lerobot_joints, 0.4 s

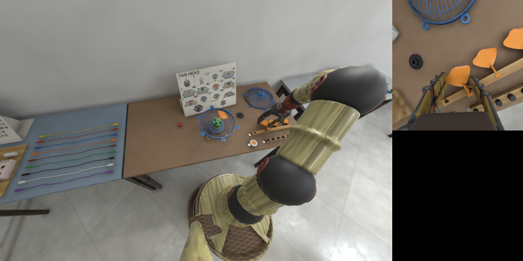R joints 44 14 32 89 15 46 -27, 474 -360 52, 13 14 -98, -46 -87 -18, 61. Torso joints 115. Base. Camera 43 176 792, 51 -8 -86, -15 -99 0
{"j1.pos": 44.5, "j2.pos": 14.2, "j3.pos": 31.6, "j4.pos": 89.1, "j5.pos": 15.4, "j6.pos": 46.2, "j7.pos": -27.2, "grip.pos": 46, "t1.pos": 115.2, "forward.pos": 0.0, "left.pos": 0.0, "turn_left.pos": 0.0}

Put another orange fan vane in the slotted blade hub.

{"j1.pos": 42.3, "j2.pos": 9.3, "j3.pos": 29.9, "j4.pos": 91.1, "j5.pos": 12.5, "j6.pos": 50.7, "j7.pos": -31.9, "grip.pos": 39, "t1.pos": 115.3, "forward.pos": 0.0, "left.pos": 0.0, "turn_left.pos": 0.0}
